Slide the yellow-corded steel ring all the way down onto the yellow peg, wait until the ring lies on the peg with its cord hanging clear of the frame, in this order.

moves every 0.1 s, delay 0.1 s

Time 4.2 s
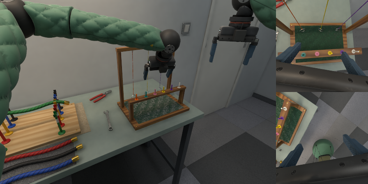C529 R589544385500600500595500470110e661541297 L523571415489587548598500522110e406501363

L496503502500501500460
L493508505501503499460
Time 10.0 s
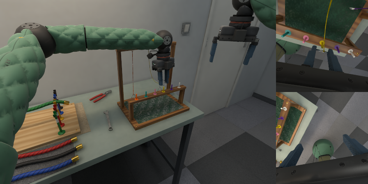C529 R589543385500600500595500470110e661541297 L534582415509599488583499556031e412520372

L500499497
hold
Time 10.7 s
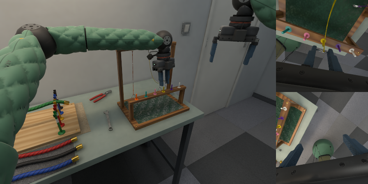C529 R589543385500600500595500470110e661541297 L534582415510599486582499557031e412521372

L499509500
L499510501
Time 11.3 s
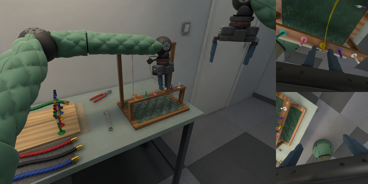C529 R589543385500600500595500470110e661541297 L534589415510599487582499557031e412524373

L499503499
hold
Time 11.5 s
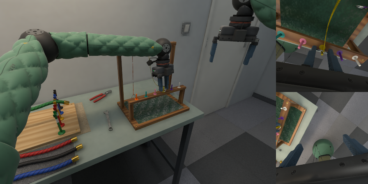C529 R589543385500600500595500470110e661541297 L534591416510599486582499557031e412524373

L500500499
L500499499
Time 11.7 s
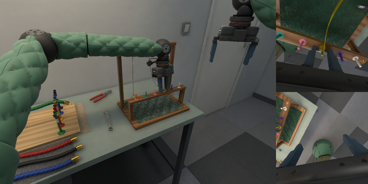C529 R589543385500600500595500470110e661541297 L534591416510599486582499557031e412525373

hold
L499498499500500500517
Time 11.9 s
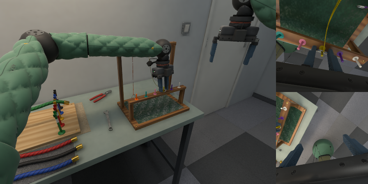C529 R589543385500600500595500470110e661541297 L534591416510599486582499557031e412525374

hold
hold
hold
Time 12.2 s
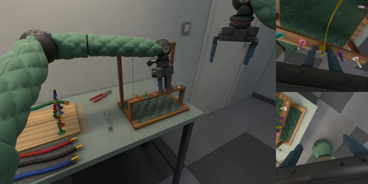C529 R589543385500600500595500470110e661541297 L534591416510599486582499557047e412525374

L500497499
L500493499
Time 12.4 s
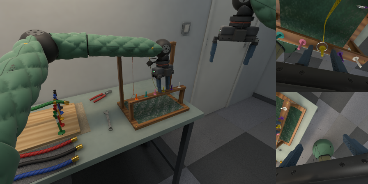C529 R589543385500600500595500470110e661541297 L534591416510599486582499557048e412525374

L500486498
L501475495502501502500
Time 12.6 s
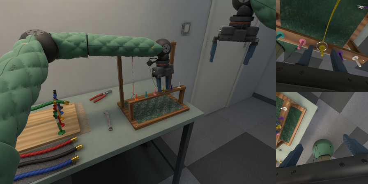C529 R589543385500600500595500470110e661541297 L534590416510599486582499557048e412524373

L503465492505502503500e512480497
L506463487510503505500
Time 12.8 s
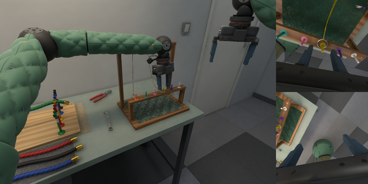C529 R589543385500600500595500470110e661541296 L535584414508599488583500556048e413519372

L508466483513504508532
L510472480515505510500
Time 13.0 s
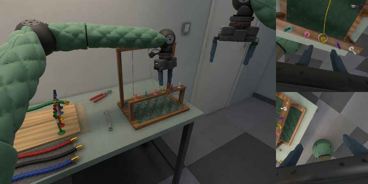C529 R589544385500600500595500470110e661541297 L536577412504600496584499554048e415512370

L510476480515505509500
L510480479513505508500
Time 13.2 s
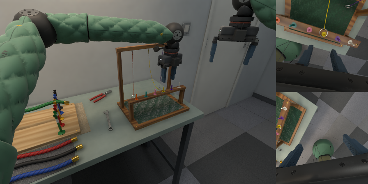C529 R589543385500600500595500470110e661541297 L538571408497600507586499551062e419505368

L510483479511504507500
L508487482507503505500
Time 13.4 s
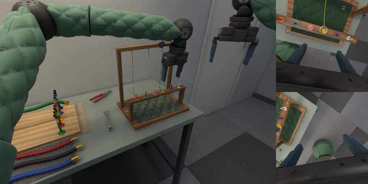C529 R589544385500600500595500470110e661541297 L540568404492598516588500548080e422500367

L505491488504502502500
L502495493
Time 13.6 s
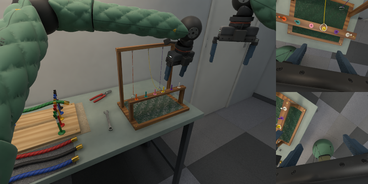C529 R589544385500600500595500470110e660541297 L542566401489597521589500546080e424498366

hold
hold
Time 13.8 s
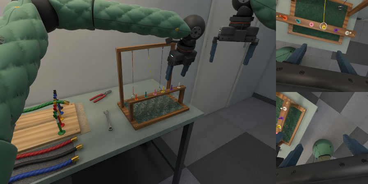C529 R589544385500600500595500470110e661541297 L542565400489597522589500546080e424497366

hold
hold
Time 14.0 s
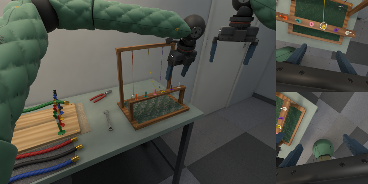C529 R589544385500600500595500470110e661541297 L543565400489597522589500546080e424497366

hold
L498499499
hold
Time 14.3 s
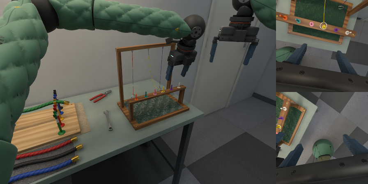C529 R589544385500600500595500470110e661541297 L542565400489597522589500546080e424497366

hold
hold
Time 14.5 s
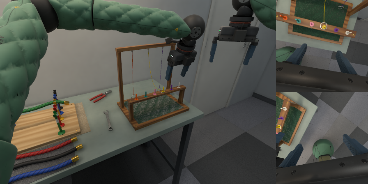C529 R589544385500600500595500470110e661541297 L542565400489597522589500546080e424497366

hold
hold
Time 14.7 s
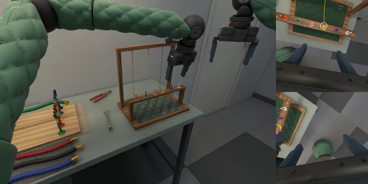C529 R589544385500600500595500470110e661541297 L542565400489597522589500546080e424497366

hold
hold
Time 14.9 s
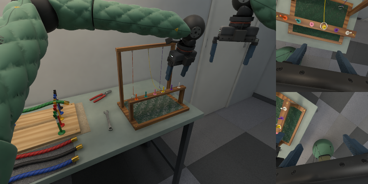C529 R589544385500600500595500470110e661541297 L542565400489597522589500546080e424497366

hold
hold
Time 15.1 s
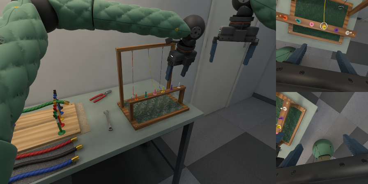C529 R589544385500600500595500470110e661541297 L542565400489597522589500546080e424497366

hold
hold
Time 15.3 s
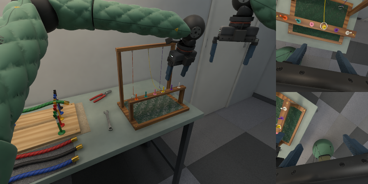C529 R589544385500600500595500470110e661541297 L542565400489597522589500546080e424497366

hold
hold
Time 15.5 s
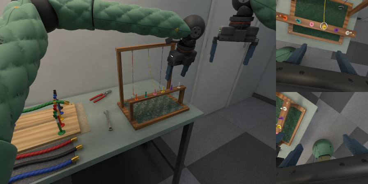C529 R589544385500600500595500470110e661541297 L542565400489597522589500546080e424497366

hold
hold
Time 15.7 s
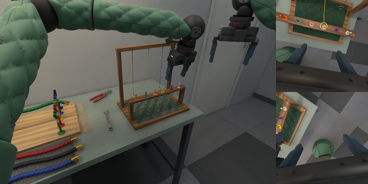C529 R589544385500600500595500470110e661541297 L542565400489597522589500546080e424497366

hold
hold
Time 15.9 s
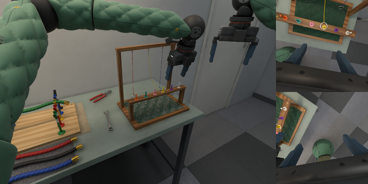C529 R589544385500600500595500470110e661541297 L542565400489597522589500546080e424497366

hold
hold
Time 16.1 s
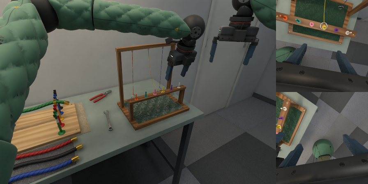C529 R589544385500600500595500470110e661541297 L542565400489597522589500546080e424497366

hold
hold
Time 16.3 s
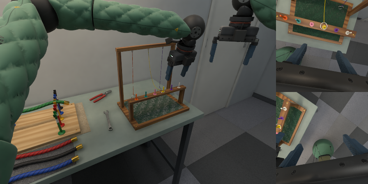C529 R589544385500600500595500470110e661541297 L542565400489597522589500546080e424497366

hold
hold
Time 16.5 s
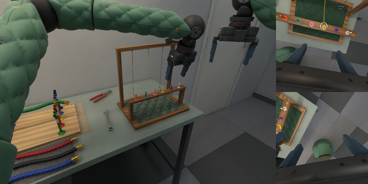C529 R589544385500600500595500470110e661541297 L542565400489597522589500546080e424497366

hold
hold
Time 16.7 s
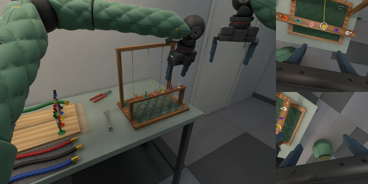C529 R589544385500600500595500470110e661541297 L542565400489597522589500546080e424497366

done
